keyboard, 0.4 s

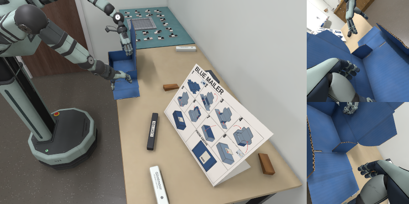R -173 650 775, 5 100 6, 76 -8 64, 81, tips 13 -11 103, 18 90 104, 4 90 105, -10 90 102. L -176 620 1070, 0 100 0, -48 0 88, 66, tips 12 0 104, 17 -78 105, 4 -78 105, -11 -79 102. Base. Camera 1511, 1 71 70, 100 -1 0

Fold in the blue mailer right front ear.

R> a26 r15 s10 i4 q8 l5
